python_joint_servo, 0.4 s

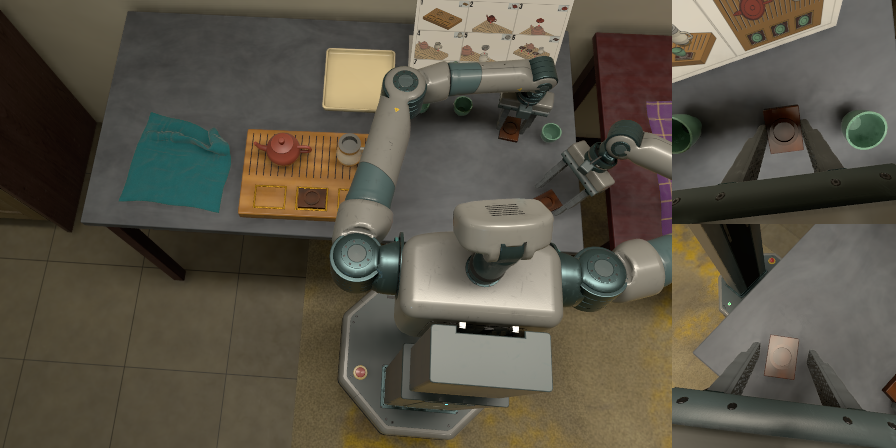R joints 80 71 -86 136 105 -77 -60, 360 -260 849, -22 34 -91, 85 53 0, 75. L joints 87 -6 -92 74 -93 87 -108, 581 -169 817, 0 0 -100, -15 -99 0, 53. Torso joints 608. Base. Camera -226 232 2264, 32 4 -95, 8 -100 -2
right.servo_j([1.403, 1.244, -1.495, 2.366, 1.831, -1.336, -1.054])
right.gripper.move(0.075)
left.servo_j([1.510, -0.112, -1.611, 1.295, -1.623, 1.522, -1.885])
left.gripper.move(0.053)
torso.move(0.608)
base.move(0.000, 0.000, 0.000)

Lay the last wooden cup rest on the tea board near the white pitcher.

right.servo_j([1.403, 1.243, -1.495, 2.367, 1.830, -1.336, -1.054])
left.servo_j([1.547, -0.086, -1.584, 1.338, -1.593, 1.551, -1.852])
left.gripper.move(0.040)
